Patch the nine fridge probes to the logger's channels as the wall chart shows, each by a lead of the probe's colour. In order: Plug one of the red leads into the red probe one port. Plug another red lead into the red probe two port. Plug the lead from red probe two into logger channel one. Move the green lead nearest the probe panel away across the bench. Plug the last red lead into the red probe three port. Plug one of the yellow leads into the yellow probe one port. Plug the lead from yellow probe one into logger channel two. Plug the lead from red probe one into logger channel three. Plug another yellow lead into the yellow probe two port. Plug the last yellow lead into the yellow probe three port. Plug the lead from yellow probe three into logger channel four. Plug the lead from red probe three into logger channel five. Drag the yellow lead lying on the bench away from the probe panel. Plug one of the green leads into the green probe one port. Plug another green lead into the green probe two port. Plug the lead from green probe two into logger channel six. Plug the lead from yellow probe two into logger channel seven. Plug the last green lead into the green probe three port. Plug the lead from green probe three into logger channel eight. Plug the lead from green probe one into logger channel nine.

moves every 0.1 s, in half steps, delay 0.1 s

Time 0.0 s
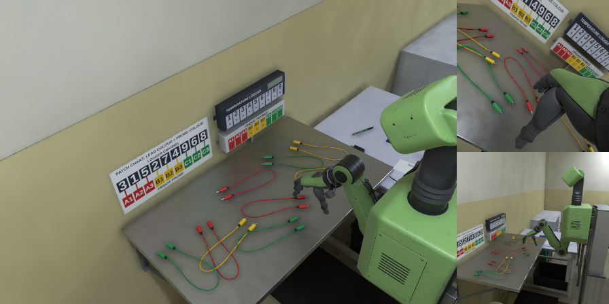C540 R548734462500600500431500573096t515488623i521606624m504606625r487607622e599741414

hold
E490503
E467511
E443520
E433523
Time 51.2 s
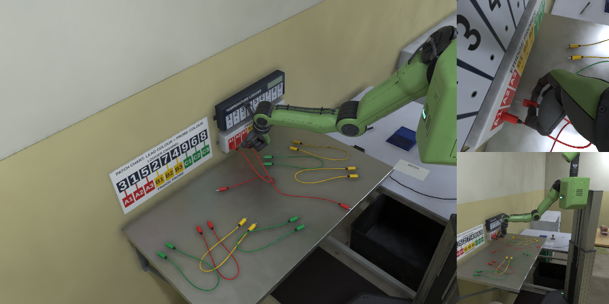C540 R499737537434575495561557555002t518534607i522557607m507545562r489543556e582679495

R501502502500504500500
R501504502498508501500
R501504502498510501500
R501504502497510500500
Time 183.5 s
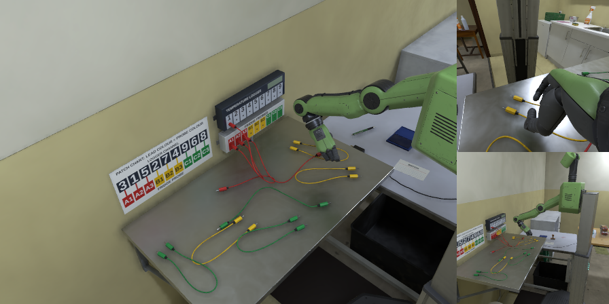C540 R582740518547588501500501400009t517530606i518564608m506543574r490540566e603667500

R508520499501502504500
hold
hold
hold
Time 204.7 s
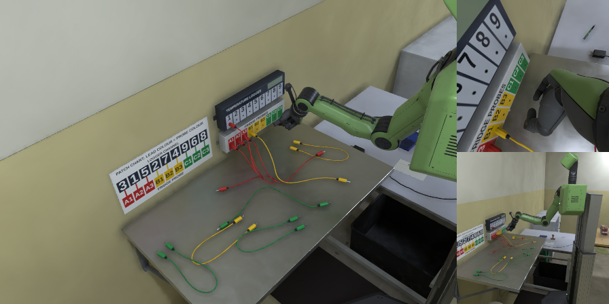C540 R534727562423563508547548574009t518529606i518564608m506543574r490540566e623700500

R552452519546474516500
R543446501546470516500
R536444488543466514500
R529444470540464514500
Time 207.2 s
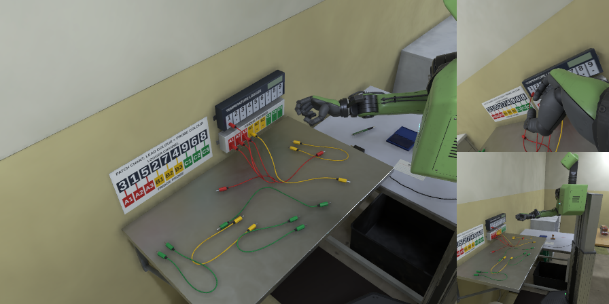C540 R542691514419534453444476579009t518529606i518564608m506543574r490540566e668680515

hold
hold
hold
hold
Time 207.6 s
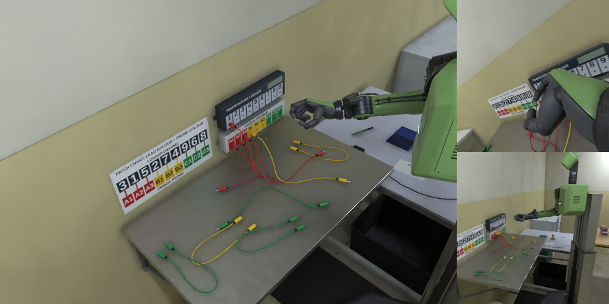C540 R541691513419534452443476578009t518529606i518564608m506543574r490540566e666680516

hold
hold
R500506500
R500516500e500516500
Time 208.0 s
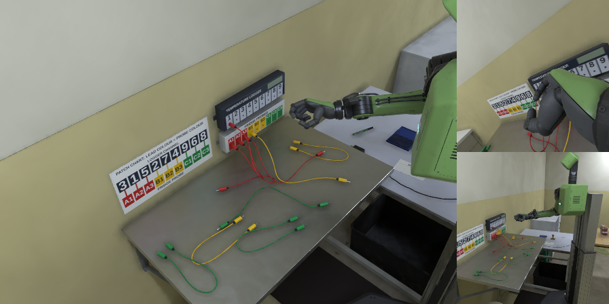C540 R541692513419534452443476579009t518529606i518564608m506543574r490540566e667680516

R500526500e500528500
R499536499e500536500
R499546499e500546497
R500556500e500554492
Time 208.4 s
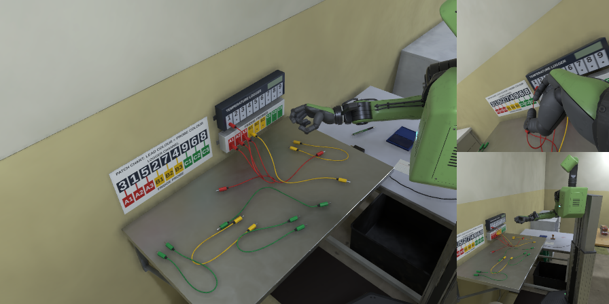C540 R541699513419534452443476579009t518529606i518564608m506543574r490540566e667688515

R500556500e502554490
R499552499e500550494
R499546499e500546500
R497548500e501546499
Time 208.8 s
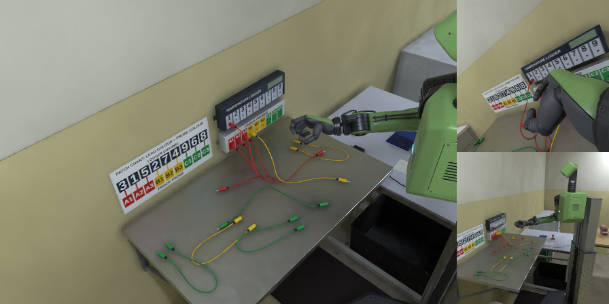C540 R541710513419534452443476579009t518529606i518564608m506543574r490540566e667699514

R497548500e500546500
R499546499e500546500
R499546499e501546499
R499546499e500546500
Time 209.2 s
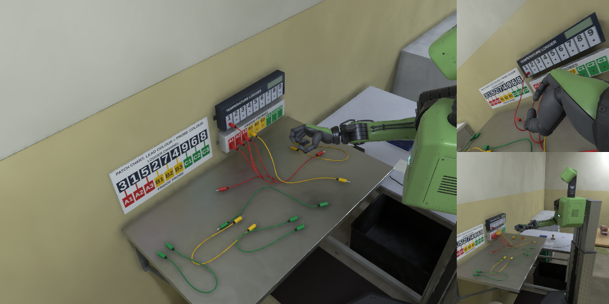C540 R541720513419534452443476579009t518529606i518564608m506543574r490540566e667709514

R497548500e500546497
R497548500e500546497
R497546500e500546500
R499546499e500546500
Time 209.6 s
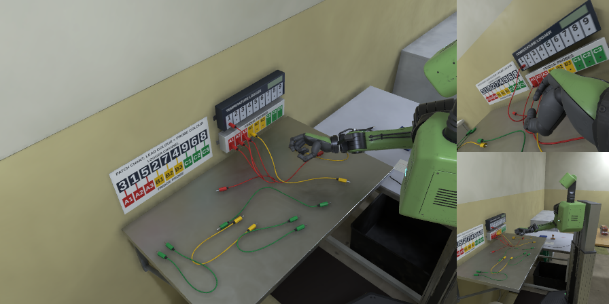C540 R541730513419534452443476579009t518529606i518564608m506543574r490540566e667719514

R499546499e500546500
R499544499e500544503
R499536499e498538510
R497526500e498528510
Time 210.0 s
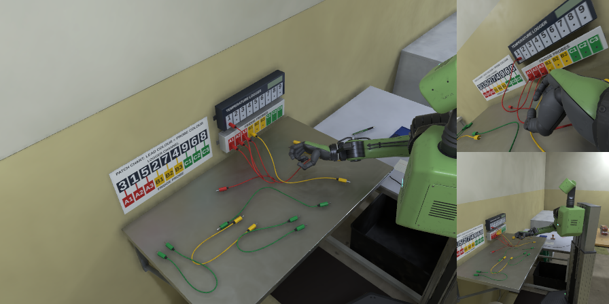C540 R541739513419534452443476579009t518529606i518564608m506543574r490540566e667728515

R499514501
hold
hold
R501502499
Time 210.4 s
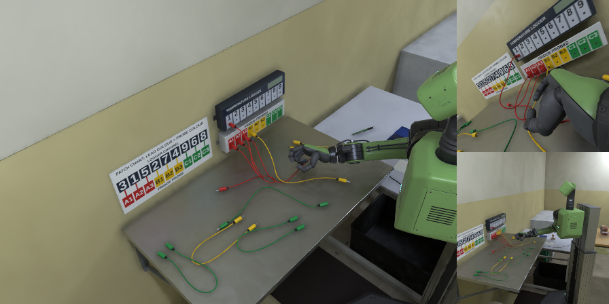C540 R541741513419534452443476579009t518529606i518564608m506543574r490540566e666730516

hold
hold
R504496499507492499500
R508492500516482499500
R514488500524470499500
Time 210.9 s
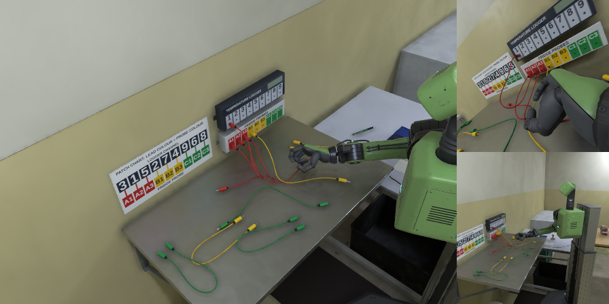C540 R541740512421536450440474575009t518529606i518564608m506543574r490540566e667725520

R520486498530462496500
R523484492531456495500
R524484491530454494500
R526484489528452492500
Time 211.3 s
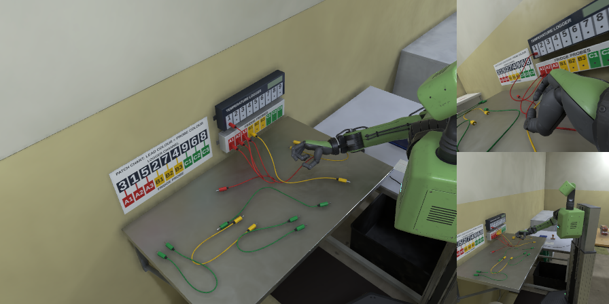C540 R546738511438550439422462549009t518529606i518564608m506543574r490540566e665704534

R529486489529450489500
R530488488527450488500
R531490489527450488500
R531490489526450486500
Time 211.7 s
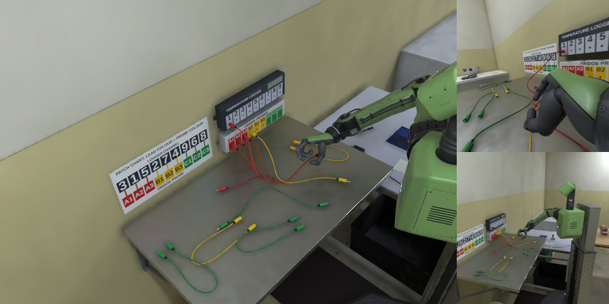C540 R553736509466567434408462510009t518529606i518564608m506543574r490540566e655680543

R531490492526450486500
R530492494526450486500
R528494498526450486500
R527496499527450488500
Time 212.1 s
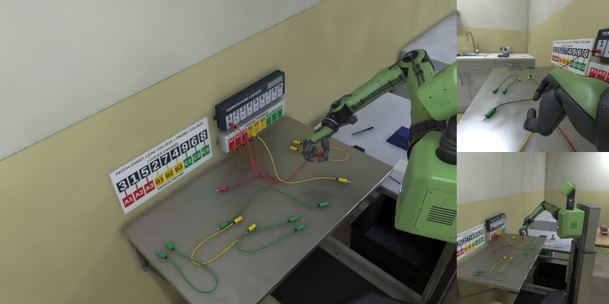C540 R561735508496581441409473470009t518529606i518564608m506543574r490540566e640659546

R523496501526448489500
R520496500523448489500
R514496500521448491500
R511496500520446492500
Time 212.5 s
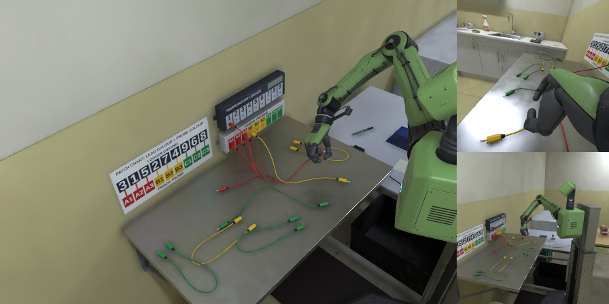C540 R567735509521589459425488435009t518529606i518564608m506543574r490540566e620643541

R510502496519446491500
R510514493514448489500
R509526492513454490500
R509536492509472495500
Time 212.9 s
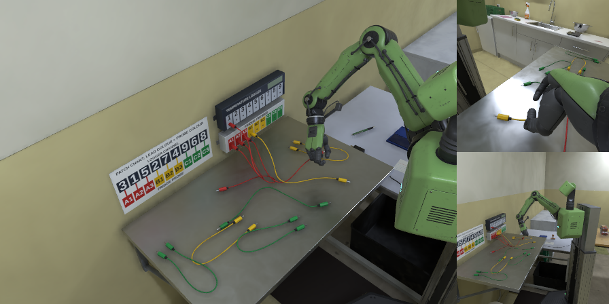C540 R570736509538591482455502411009t518529606i518564608m506543574r490540566e599636532

R510540493504490499500
R510528496
R506512500500500500500
hold
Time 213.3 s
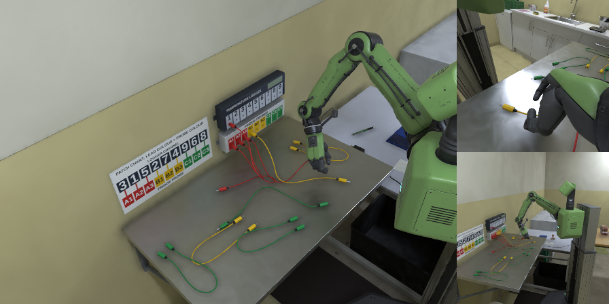C540 R572743508541590488463505407009t518529606i518564608m506543574r490540566e595639532

hold
R499498499
hold
R507504496497500500500
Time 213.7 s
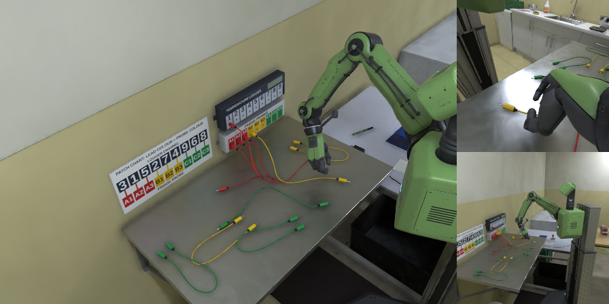C540 R571743508541590488463505407009t518529606i518564608m506543574r490540566e595638532

R521514491492500497500
R537526484486500494500
R551536479482500492500
R549540481486500494500
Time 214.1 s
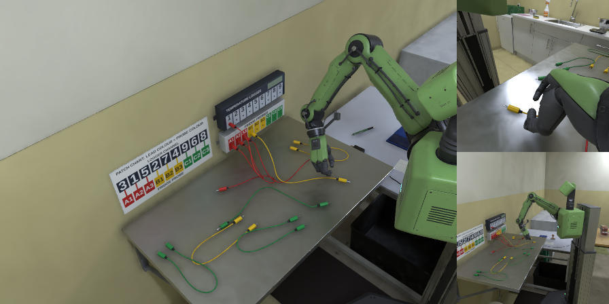C540 R577746505543588482463499407009t518529606i518564608m506543574r490540566e597644535

R534540487
R517536492503500500500
R506530494508500503500
R500520497508500503500
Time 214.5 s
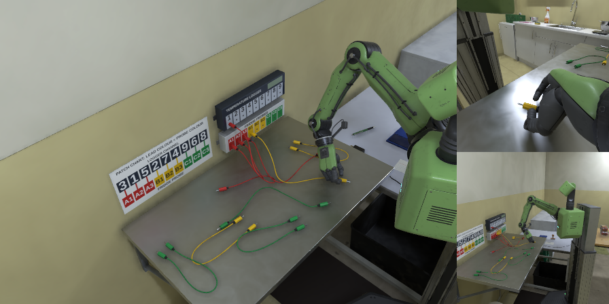C540 R583755503545587479463497407009t518529606i518564608m506543574r490540566e596649537

R500510500
hold
hold
Rt499505500i500495500
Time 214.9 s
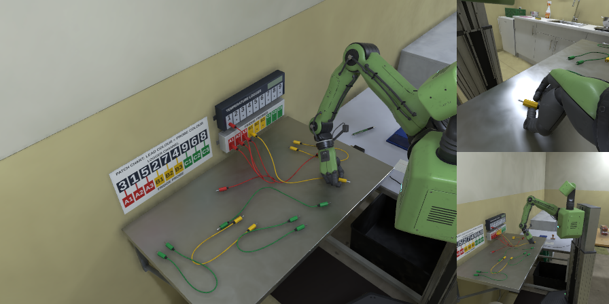C540 R583756503544588482463499407009t518530606i518564607m506543574r490540566e596650537

hold
hold
Ri500496501
Rt499499500i500498500
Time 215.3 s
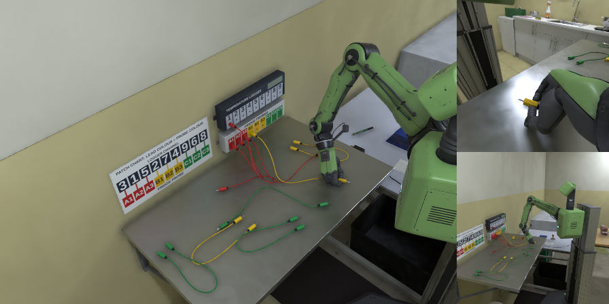C540 R583756503544588482463499407003t518534606i518560608m506543574r490540566e596650537

Rt500504498i501494497m500500498r500501498
Rt501509496i502490495m500500497r500500497
R500502503t501510496i502490495m500500497
Rm500500497r500500497
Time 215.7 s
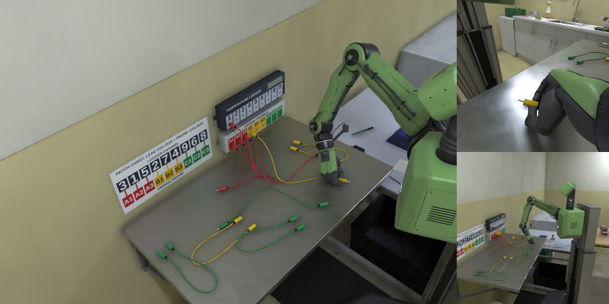C540 R583756503544588482463499407001t518534605i519558607m506543571r490540563e596650537

Rt501510496i502490496m500500497r500500497
Rm500500497
Rm500500497r500501497
hold
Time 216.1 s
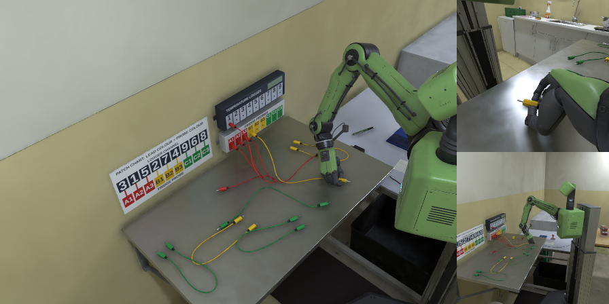C540 R583756503544588482463499407001t519535606i520558608m506543567r490540560e596650537

R500492500497500500500t501516491i502485490m500500497r500501498
R500476500492500497500t502522486i503479485m500501498r500501498
R500456500486500494500t502520487i503481486m500501498
R500442500482498492500t502517491i504483490m500501498r500501498
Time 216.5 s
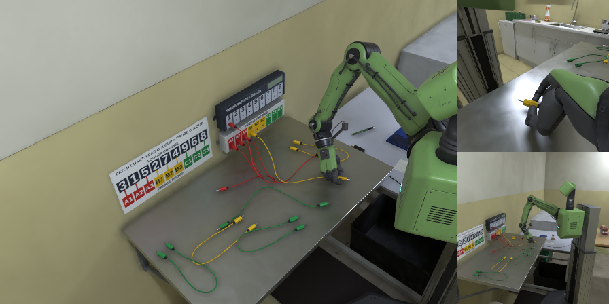C540 R583752503546586477463495407001t518535605i519557607m506544564r490542557e597648537

R491440503486508500500t501512494i502487493m500501498r500501498
R476452509493528510500t501513494m500501498
R463466516500544517500r500501499
R454480519502552523500t502511494i498489494
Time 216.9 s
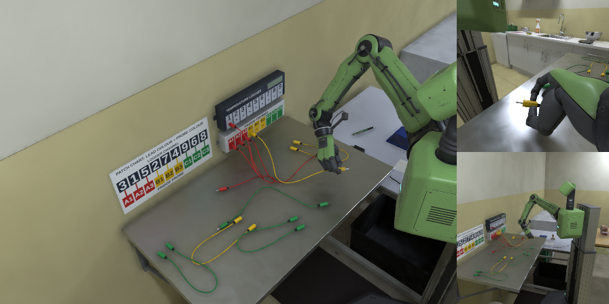C540 R578741504536586465448487415001t516535607i524556608m506545562r490543555e611646541

R447488520504554524500i497490494
R443488518501554524500t504513492i498489493m500500501r500500501
R442484520497554523500t504516491i501487492
R442480520494554522500t504518489i503485490
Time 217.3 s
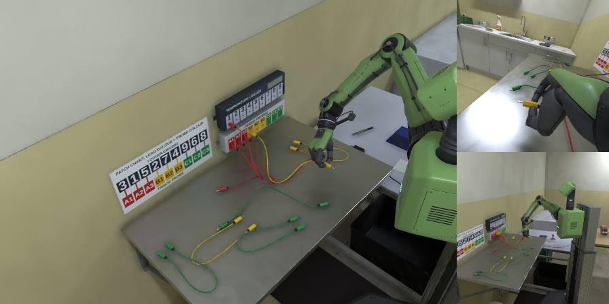C540 R565739508505590457423476441001t517534606i519557608m506545562r490544555e632653545

R441478523491554522500t504520488i504483489
R443474521488554522500t504522486i504481487
R441468523485554522500t504524484i505479485
R444462523481552521500
